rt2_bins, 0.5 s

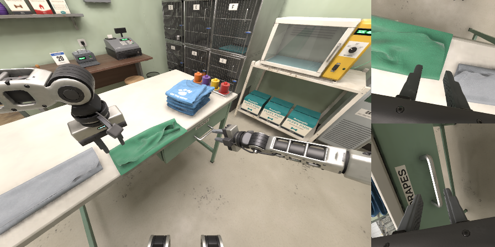R 542 -155 772, 65 55 -54, -39 -37 -84, 36. L 363 226 927, 8 6 -100, -67 75 0, 37. Base. Head 0 43. Camera 123 0 1242, 73 0 -68, 0 -100 0

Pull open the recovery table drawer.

0 140 138 117 128 128 128 171 128 128 128 128 128 128 170 128 128 128 128 128
